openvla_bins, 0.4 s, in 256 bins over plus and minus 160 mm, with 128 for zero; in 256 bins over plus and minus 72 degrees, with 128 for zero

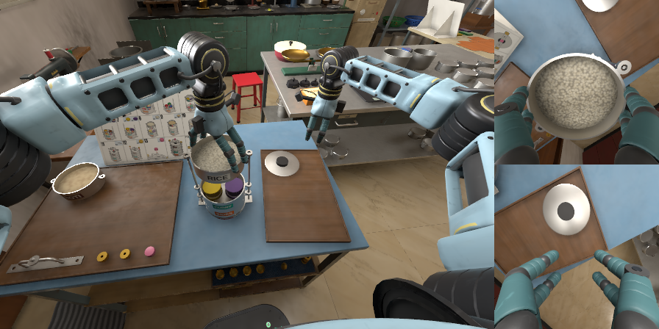R 229 -108 642, 0 67 75, 39 -69 61, 49, tips 19 -32 131, 19 33 131, -19 32 131, -19 -32 131. L -74 -32 485, 0 67 75, 80 45 -40, 112, tips 19 71 128, 19 -73 127, -19 -72 127, -19 72 127. Base. Head -15 48. Camera 581, 0 -67 -75

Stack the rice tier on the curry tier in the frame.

128 128 128 128 128 128 111 128 128 128 128 128 128 128 128 128 128 128 128 128 130 131 128 128 128 255 128 128 128 128 128 128 128 128 128 128 128 128 128 128 128 128 128
